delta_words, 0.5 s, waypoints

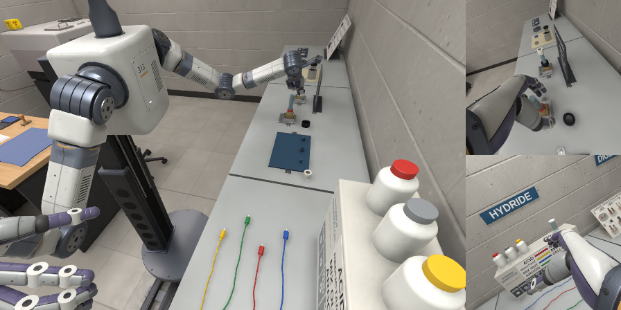R -190 240 134, 86 35 37, 46 -21 -86, 96, tips 15 -12 123, 21 106 124, 4 106 125, -13 107 122, -28 104 102. L 303 490 1013, 31 95 -3, -7 -1 -100, 57, tips 15 -11 125, 24 -84 125, 6 -83 125, -10 -40 66, -21 -39 59. Base. Camera 1513, -4 65 76, 100 6 0

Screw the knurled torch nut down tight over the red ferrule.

R right 0 L right 32 down 88 near 20 tipaway 1 cw 5 tipleft 5 close 2t500500500i500502500m500501500r500500500l500500500 B500500500
